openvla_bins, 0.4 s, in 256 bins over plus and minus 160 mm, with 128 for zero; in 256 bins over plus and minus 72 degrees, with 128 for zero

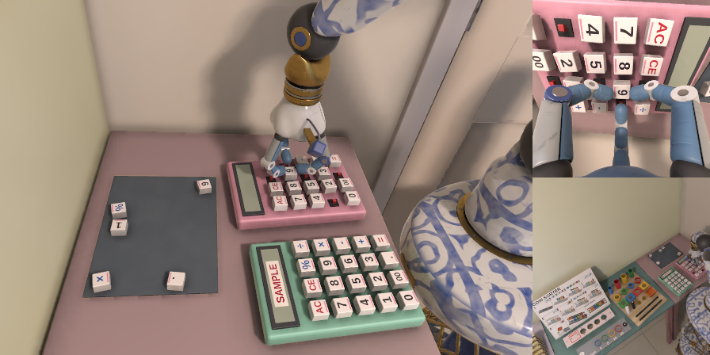R 41 -16 715, -10 74 67, -96 -26 14, 21, tips 0 -20 133, 17 11 133, -14 8 132. Base. Camera 505, 11 -74 -67

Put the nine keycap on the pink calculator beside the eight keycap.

128 129 129 128 128 128 13 128 128 128 128 128 128 128 128 128 128 128 128
